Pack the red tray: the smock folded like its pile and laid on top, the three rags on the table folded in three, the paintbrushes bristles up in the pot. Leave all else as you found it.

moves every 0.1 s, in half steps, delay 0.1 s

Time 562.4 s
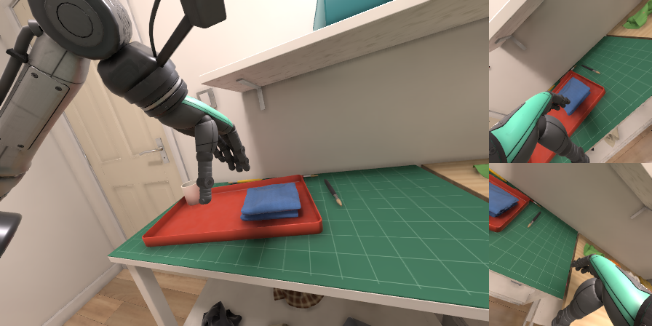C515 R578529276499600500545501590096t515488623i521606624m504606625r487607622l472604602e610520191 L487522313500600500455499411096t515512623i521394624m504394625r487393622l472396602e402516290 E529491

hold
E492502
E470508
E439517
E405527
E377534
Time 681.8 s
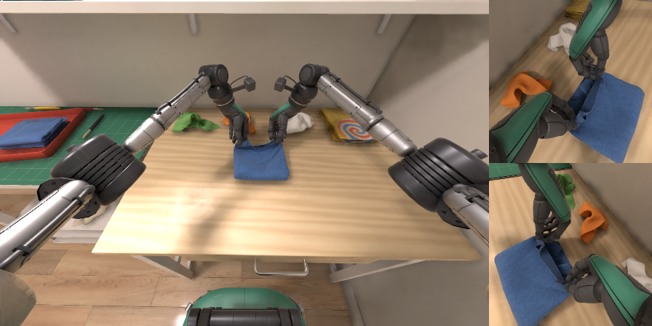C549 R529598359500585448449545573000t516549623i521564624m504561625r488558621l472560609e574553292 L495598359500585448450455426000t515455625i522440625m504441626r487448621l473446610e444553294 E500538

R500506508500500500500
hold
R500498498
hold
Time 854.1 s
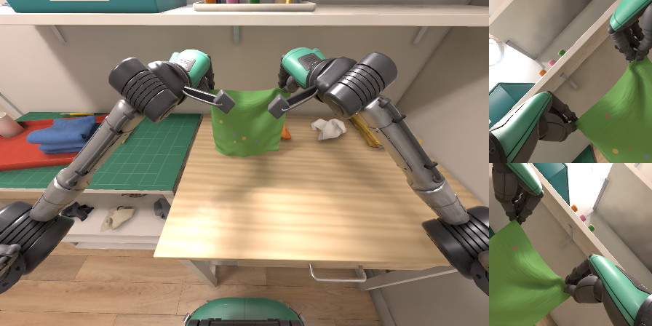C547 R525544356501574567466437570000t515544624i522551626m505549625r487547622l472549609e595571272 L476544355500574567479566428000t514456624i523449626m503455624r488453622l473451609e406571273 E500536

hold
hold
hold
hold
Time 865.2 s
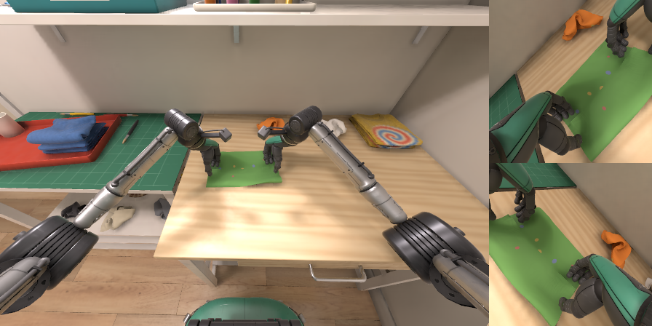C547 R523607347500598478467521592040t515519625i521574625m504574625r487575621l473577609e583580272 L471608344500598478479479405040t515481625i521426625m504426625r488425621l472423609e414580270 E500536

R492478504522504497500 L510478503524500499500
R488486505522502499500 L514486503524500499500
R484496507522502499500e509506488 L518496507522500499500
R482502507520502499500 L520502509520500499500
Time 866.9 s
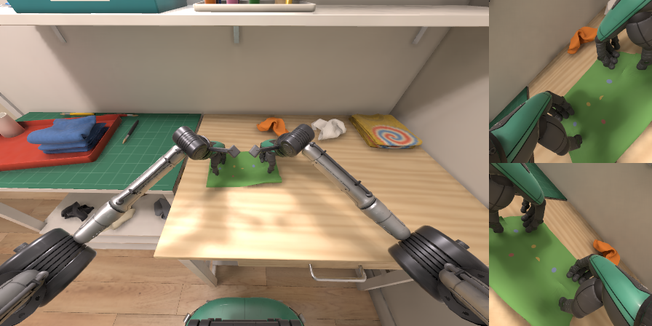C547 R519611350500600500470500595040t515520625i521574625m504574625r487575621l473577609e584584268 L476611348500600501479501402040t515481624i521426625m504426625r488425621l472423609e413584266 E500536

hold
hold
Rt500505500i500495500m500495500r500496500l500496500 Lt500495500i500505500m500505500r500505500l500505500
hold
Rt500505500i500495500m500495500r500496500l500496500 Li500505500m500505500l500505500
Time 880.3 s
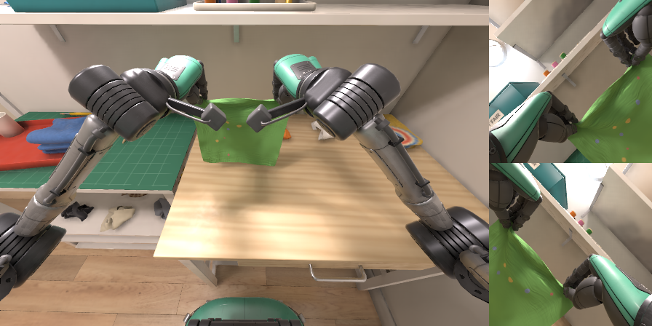C547 R519540343500575566475436573000t515540623i520547625m505548624r487547621l472549609e589573274 L474540343500575567477565427000t513460625i522450626m502450626r487453622l472451609e404572270 E500536

hold
hold
R500500500
hold
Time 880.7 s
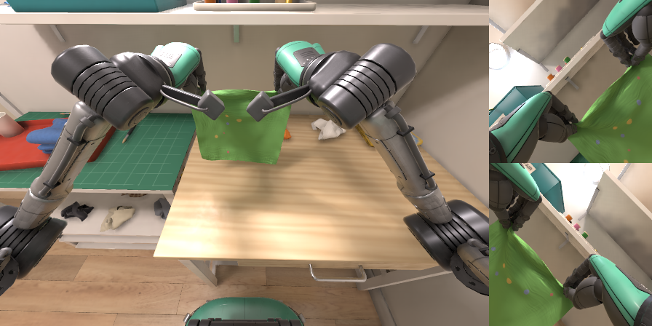C547 R519539343500575566475436572000t515540623i520547625m505548624r487547621l472549609e589572275 L474539343500574567477565428000t513460625i522450626m502450626r487453622l472451609e404571271 E500536

hold
hold
hold
hold
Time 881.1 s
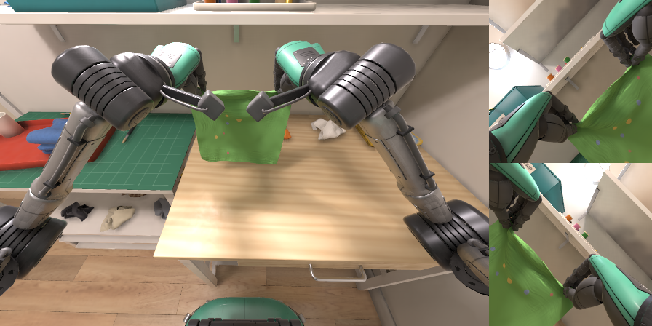C547 R519539343500575566475436572000t515540623i520547625m505548624r487547621l472549609e589572275 L474539343500574567477565428000t513460625i522450626m502450626r487453622l472451609e404571271 E500536

hold
hold
hold
hold
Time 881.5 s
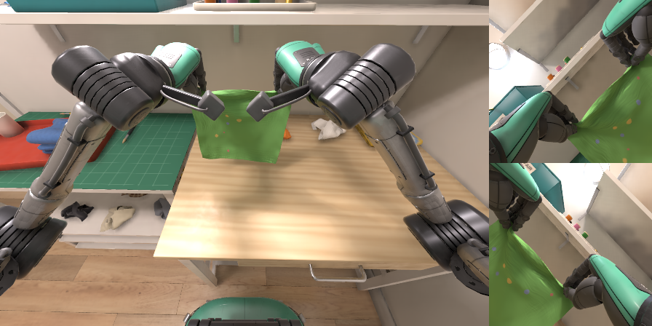C547 R519539343500575566475436572000t515540623i520547625m505548624r487547621l472549609e589572275 L474539343500574567477565428000t513460625i522450626m502450626r487453622l472451609e404571271 E500536

hold
hold
hold
hold
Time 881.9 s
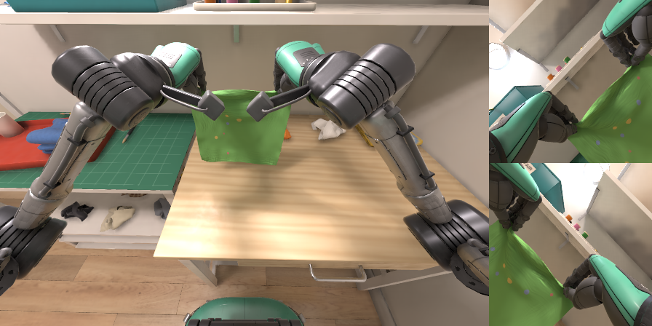C547 R519539343500575566475436572000t515540623i520547625m505548624r487547621l472549609e589572275 L474539343500574567477565428000t513460625i522450626m502450626r487453622l472451609e404571271 E500536

hold
hold
hold
hold
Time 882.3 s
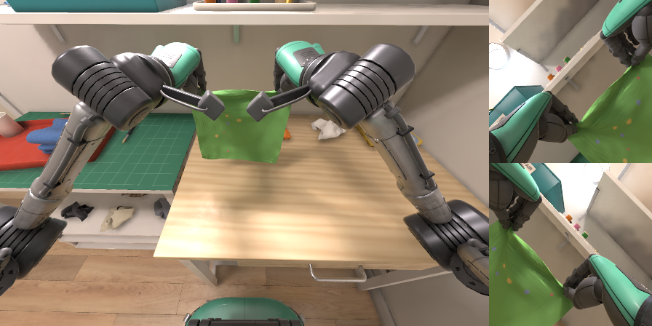C547 R519539343500575566475436572000t515540623i520547625m505548624r487547621l472549609e589572275 L474539343500574567477565428000t513460625i522450626m502450626r487453622l472451609e404571271 E500536

hold
hold
hold
hold
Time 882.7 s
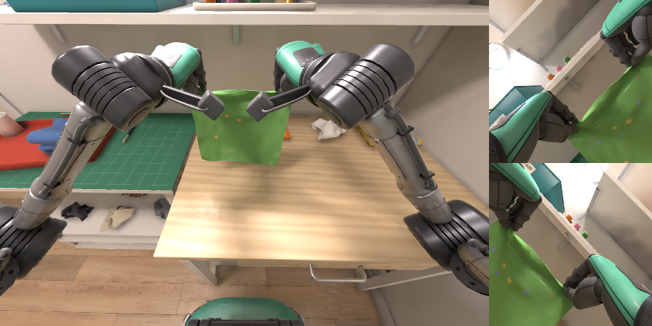C547 R519539343500575566475436572000t515540623i520547625m505548624r487547621l472549609e589572275 L474539343500574567477565428000t513460625i522450626m502450626r487453622l472451609e404571271 E500536

hold
hold
hold
hold
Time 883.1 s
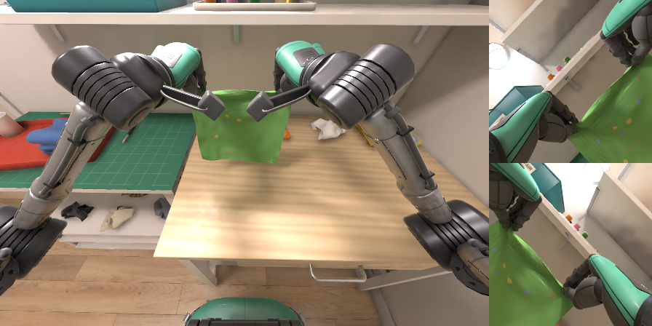C547 R519539343500575566475436572000t515540623i520547625m505548624r487547621l472549609e589572275 L474539343500574567477565428000t513460625i522450626m502450626r487453622l472451609e404571271 E500536

hold
hold
hold
hold
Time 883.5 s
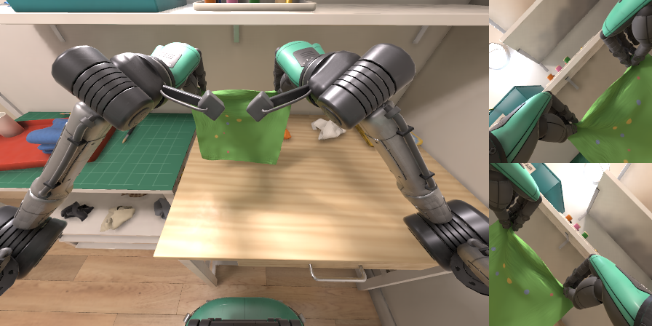C547 R519539343500575566475436572000t515540623i520547625m505548624r487547621l472549609e589572275 L474539343500574567477565428000t513460625i522450626m502450626r487453622l472451609e404571271 E500536

hold
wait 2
B500501500
B497507500
B493518499
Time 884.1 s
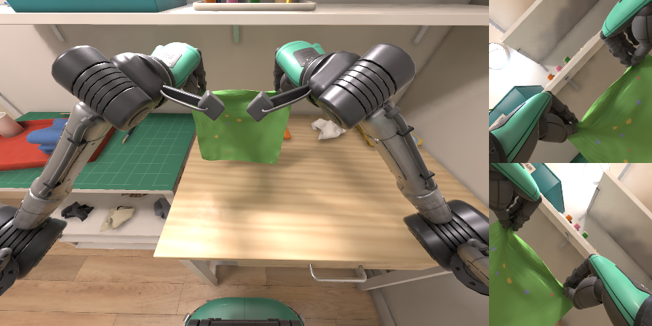C547 R519539343500575566475436573000t515540623i520547625m505548624r487547621l472549609e588572275 L474539343500575567477565428000t513460625i522450626m502450626r487453622l472451609e404571271 E500536

B489529499
R488496495502500498500 B487535499
B487533499
R500500500 B491524499
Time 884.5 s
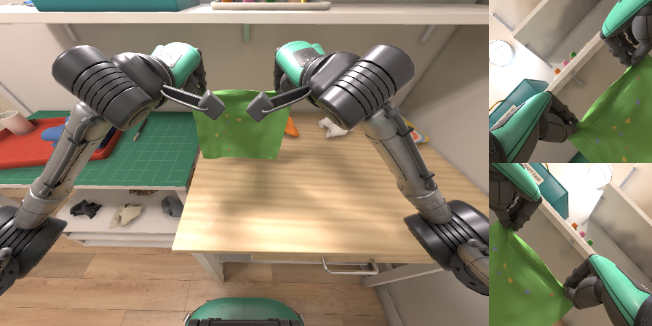C547 R519539343501574567474436572000t515540623i520547625m505547624r487547621l472549609e591572276 L474539343500574567477565428000t513460625i522450626m502450626r487453622l472451609e407571272 E500536

B496512499
B500505499
B501508500
L500500500 B500518500
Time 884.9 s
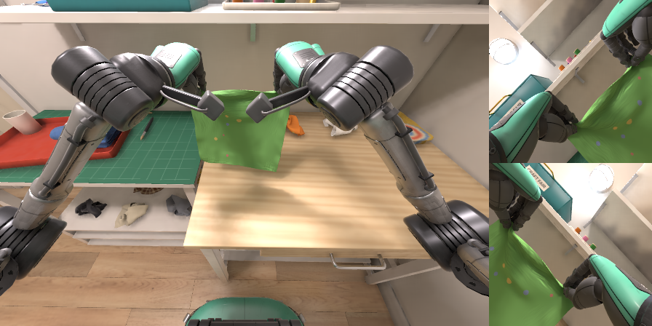C547 R519539343501574567475435572000t515540623i520547625m505547624r487547621l472549609e589572275 L474539343500574567477565428000t513460625i522450626m502450626r487453622l472451609e404571271 E500536

B500528500
B500536500
B500542500
B500547500
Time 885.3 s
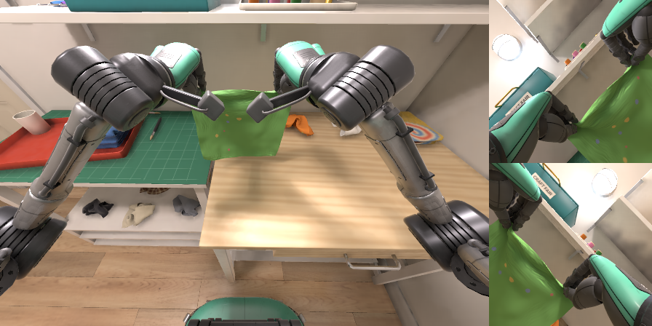C547 R519539343500574567475435572000t515540623i520547625m505547624r487547621l472549609e592572275 L474539343500574567477565428000t513460625i522450626m502450626r487453622l472451609e407571271 E500536

B500552500
B500557500
B501561499
B501564499
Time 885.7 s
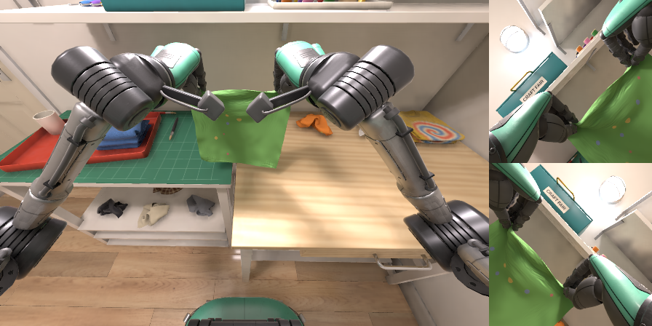C547 R519539343500574567475435572000t515540623i520547625m505547624r487547621l472549609e589572275 L474539343500574567477565428000t513460625i522450626m502450626r487453622l472451609e404571271 E500536

B501565500
B500566500
B500565500
B500564499
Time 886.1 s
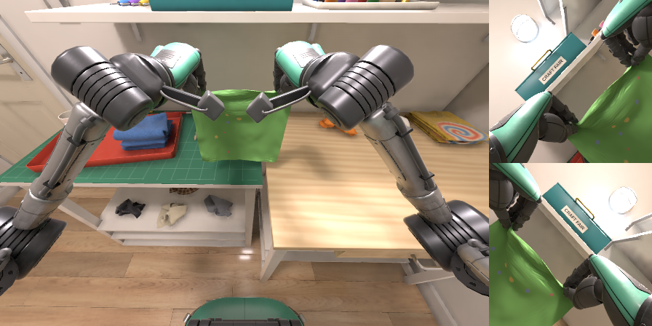C547 R519539343501574567475436572000t515540623i520547625m505547624r487547621l472549609e589572275 L474539343500574567477565428000t513460625i522450626m502450626r487453622l472451609e404571271 E500536

B501561500
B501557500
B500552500
B500547499
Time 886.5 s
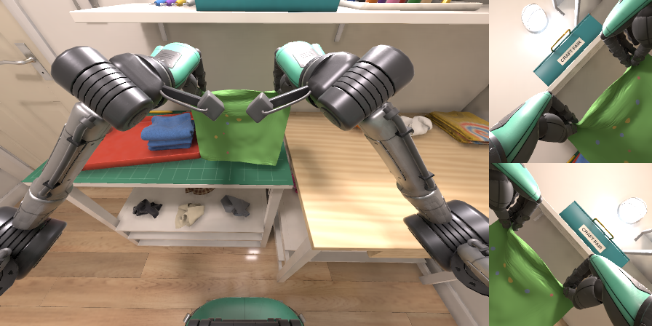C547 R519539343501574567474436572000t515540623i520547625m505547624r487547621l472549609e592572275 L474539343500574567477565428000t513460625i522450626m502450626r487453622l472451609e408571271 E500536

B500541500
B500534500
B500527500
B500519500
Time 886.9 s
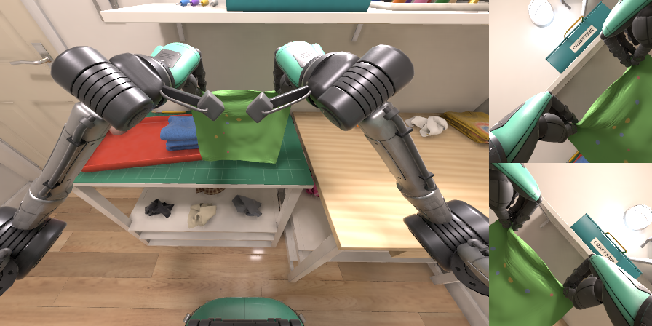C547 R519539343501574567474436572000t515540623i520547625m505547624r487547621l472549609e591572275 L474539343501574567477565428000t513460625i522450626m502450626r487453622l472451609e406571271 E500536

B500510500
B501505500
B503508502
B506517504
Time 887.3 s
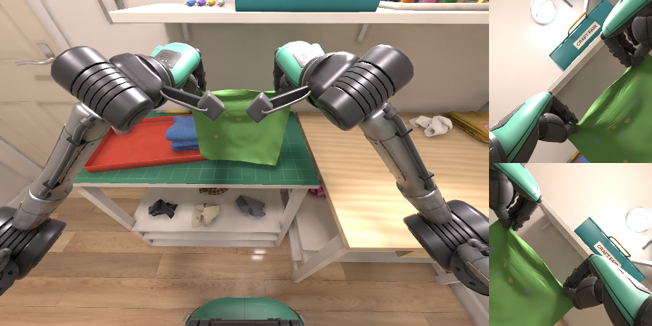C547 R519539343501574567475435572000t515540623i520547625m505547624r487547621l472549609e589572275 L474539343500574567477565428000t513460625i522450626m502450626r487453622l472451609e404571271 E500536

B509528507
B511539509
B514547511
B516554512
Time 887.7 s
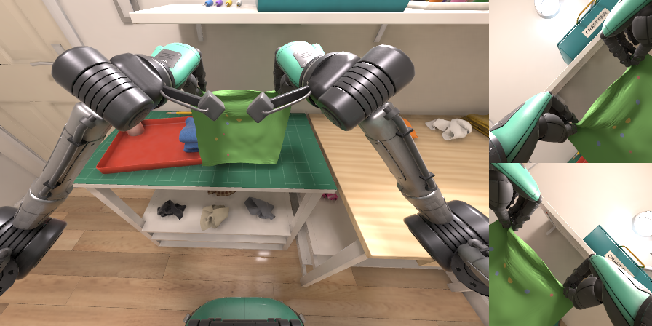C547 R519539343500574567475435572000t515540623i520547625m505548624r487547621l472549609e589572275 L474539343500574567477565428000t513460625i522450626m502450626r487453622l472451609e404571271 E500536

B517559514
B518563515
B520565516
B520566516
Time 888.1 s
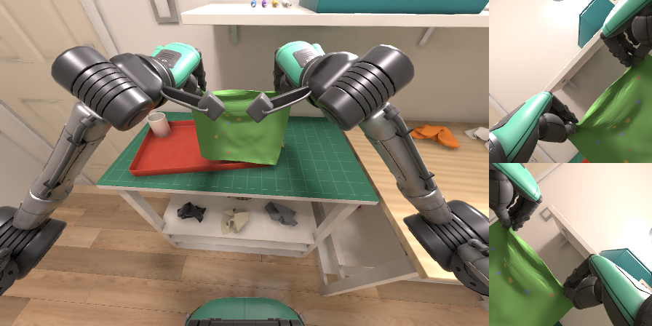C547 R519539343501574567475435572000t514540623i520547625m505548624r487547621l472549609e589572275 L474539343500574567477565428000t513460625i522450626m502450626r487453622l472451609e404571271 E500536

B519566516
B519564515
B518560514
B516554513
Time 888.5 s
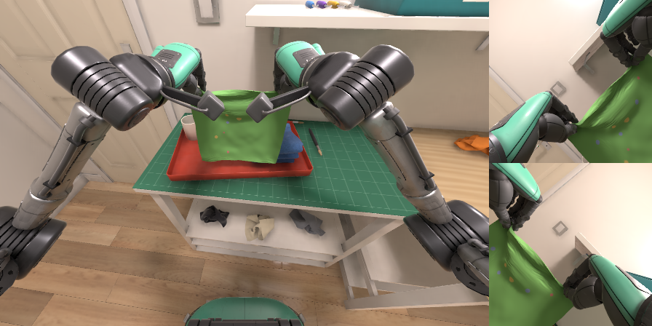C547 R519539343501574567475436572000t514540623i520547625m505548624r487547621l472549609e593572274 L474539343500574567477565428000t513460625i522450626m502450626r487453622l472451609e408571271 E500536

B514547511
B512539509
B509530507
R506498498 B506520505
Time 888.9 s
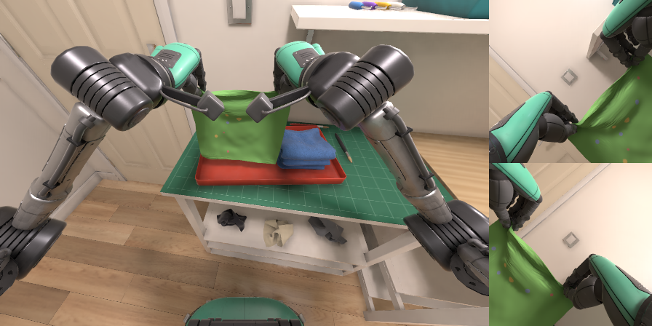C547 R519539343501575567474436572000t514540623i520547625m505548624r487547621l472549609e590572275 L474539343501574567477565428000t513460625i522450626m502450626r487453622l472451609e405571271 E500536

B503510503
hold
hold
hold
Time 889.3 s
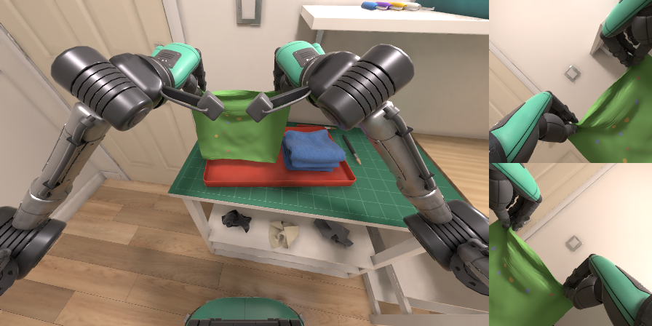C547 R519539343501574567475435572000t514540623i520547625m505548624r487547621l472549609e589572275 L474539343500574567477565428000t513460625i522450626m502450626r487453622l472451609e404571271 E500536

hold
hold
hold
hold
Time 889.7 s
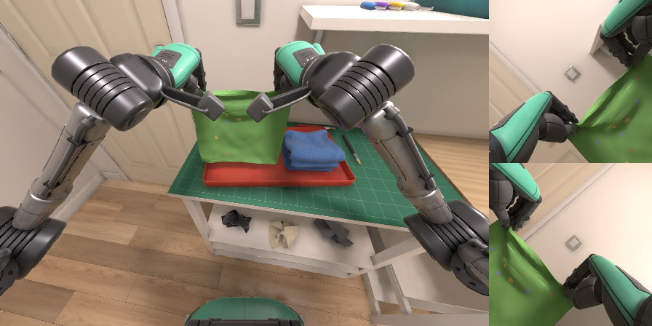C547 R519539343501574567475436572000t514540623i520547625m505548624r487547621l472549609e589572275 L474539343500574567477565428000t513460625i522450626m502450626r487453622l472451609e404571271 E500536

hold
hold
hold
hold
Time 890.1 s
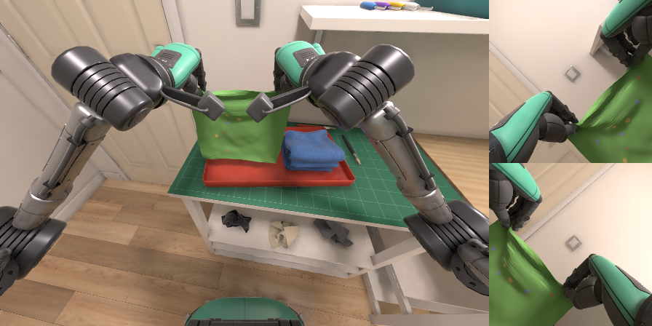C547 R519539343501574567475436572000t514540623i520547625m505548624r487547621l472549609e589572275 L474539343500574567477565428000t513460625i522450626m502450626r487453622l472451609e404571271 E500536

hold
hold
hold
hold
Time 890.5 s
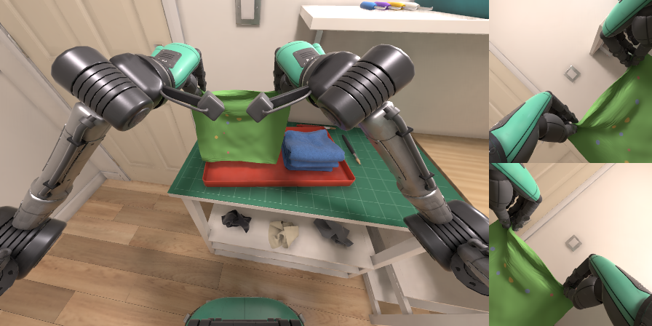C547 R519539343501574567475436572000t514540623i520547625m505548624r487547621l472549609e589572275 L474539343500574567477565428000t513460625i522450626m502450626r487453622l472451609e404571271 E500536

hold
hold
hold
hold
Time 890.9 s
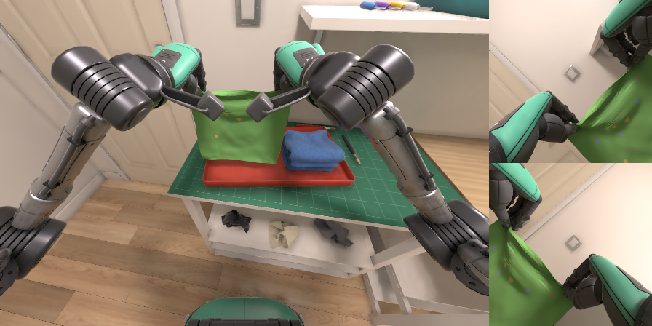C547 R519539343501574567475436572000t514540623i520547625m505548624r487547621l472549609e589572275 L474539343500574567477565428000t513460625i522450626m502450626r487453622l472451609e404571271 E500536

hold
hold
hold
hold
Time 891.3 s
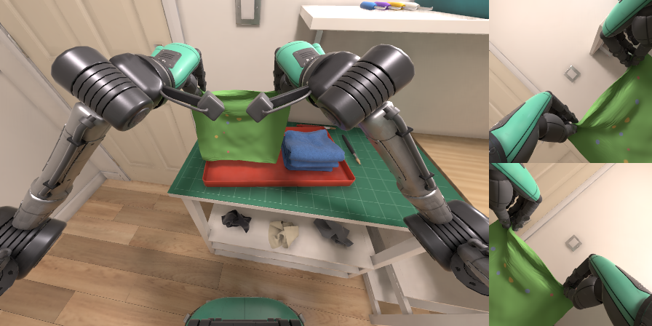C547 R519539343501574567475436572000t514540623i520547625m505548624r487547621l472549609e589572275 L474539343500574567477565428000t513460625i522450626m502450626r487453622l472451609e404571271 E500536

hold
hold
hold
hold
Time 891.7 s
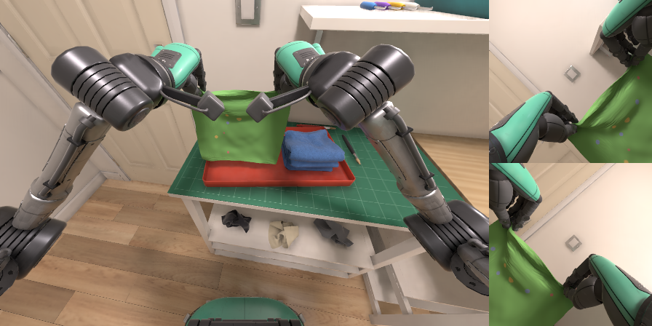C547 R519539343501574567475436572000t514540623i520547625m505548624r487547621l472549609e589572275 L474539343500574567477565428000t513460625i522450626m502450626r487453622l472451609e404571271 E500536

hold
R505502514 L505506514
R507504528 L507512528
R510506534 L510514534
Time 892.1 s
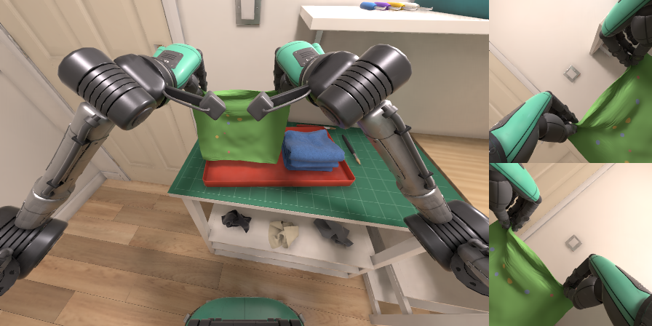C547 R520539346501574567475436572000t514540623i520547625m505548624r487547621l472549609e589572275 L475540346500574567477565428000t513460625i522450626m502450626r487453622l472451609e405571272 E500536

R510504534 L510514534
R510504532 L510514534
R510504532 L510514534502498500500
R508506532502498500500 L508514534
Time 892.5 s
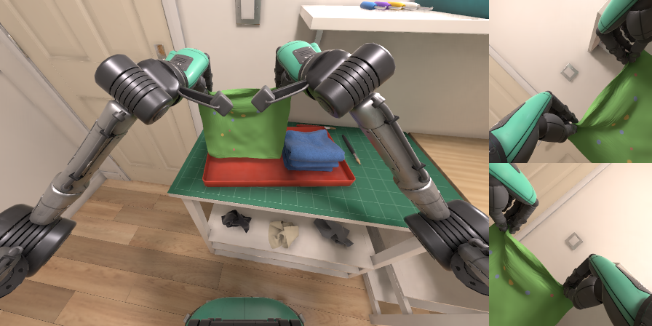C547 R521540353501575567475436572000t514540623i520547625m505548624r487547621l472549609e589572275 L476543353500574567477565428000t513460625i522450626m502450626r487453622l472451609e408572273 E500536

R508508534 L506514534
R506510534 L506514534500500500500
R504510534 L504514534
R504510534 L502514534
